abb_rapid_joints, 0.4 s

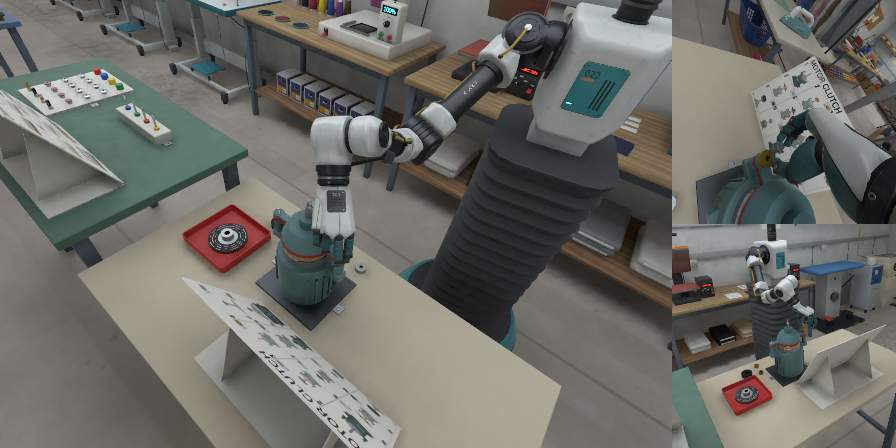R joints 44 24 78 43 -91 -34, 602 -342 241, 1 0 -100, 82 57 1, 26, tips 16 27 123, 23 68 125, 6 68 124, -10 40 65, -21 39 58. Torso joints 374. Base. Camera 1012 -171 770, -64 -28 -71, -48 87 8
MoveAbsJ [43.8,23.9,78.2,43.2,-90.9,-33.9], vmax, fine, tool0;
g_MoveTo 25.6;
Set_thumb [15.7,26.9,123.4];
Set_index [23.2,67.5,124.7];
Set_middle [6.1,67.5,124.2];
Set_ring [-10.3,40.2,64.6];
Set_little [-21.3,39.1,58.5];
Set_torso [374.3];
Set_base [0.0,0.0,0.0];

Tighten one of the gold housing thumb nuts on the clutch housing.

MoveAbsJ [42.3,26.7,80.3,50.0,-94.0,-39.2], vmax, fine, tool0;
g_MoveTo 33.1;
Set_thumb [15.4,22.5,123.9];
Set_index [23.6,70.4,125.1];
Set_middle [6.1,70.3,125.0];
Set_ring [-9.5,40.3,65.9];
Set_little [-20.7,39.1,59.8];
